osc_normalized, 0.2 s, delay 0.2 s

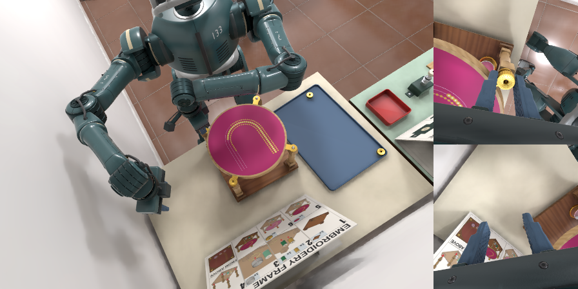R 568 -233 278, 0 0 -100, -95 30 0, 48. L 350 -89 207, 0 -1 -100, -97 -26 0, 24. Base. Camera 785 -4 982, -42 -6 -91, 27 95 -18

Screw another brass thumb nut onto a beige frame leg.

[0.000, 0.000, 0.000, 0.000, 0.000, 0.000, 0.12, 0.000, 0.000, 0.000, 0.000, 0.000, 0.000, 0.35, 0.000, 0.000, 0.000]
